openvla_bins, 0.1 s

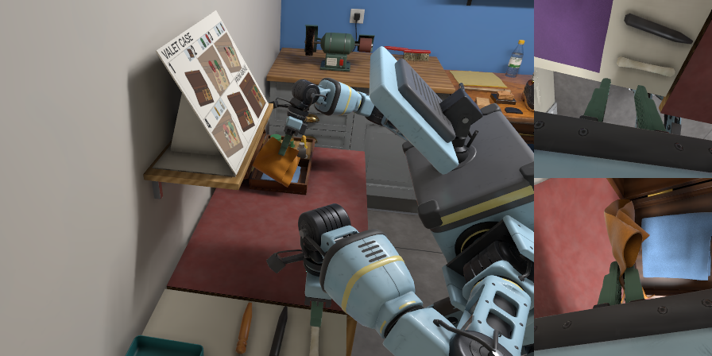R 51 -89 1436, -35 90 27, 6 -27 96, 6. L 98 264 850, -1 86 51, 15 -50 85, 34. Base. Camera 818, 2 -85 -52

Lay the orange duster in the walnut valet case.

128 130 137 127 136 117 10 128 128 128 128 128 128 79 128 128 128
